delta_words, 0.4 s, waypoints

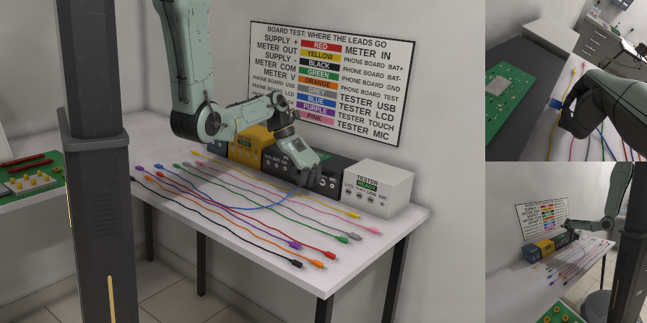R 203 605 1310, 4 99 16, 68 9 -73, 0, tips 22 43 129, 25 61 131, 8 53 78, -13 51 69. Base. Camera 643, 1 38 93, 100 -3 0

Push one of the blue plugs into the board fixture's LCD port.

R right 5 up 1 away 6 tipaway 0t501506498i501495497m500500500r500500499 B500500500
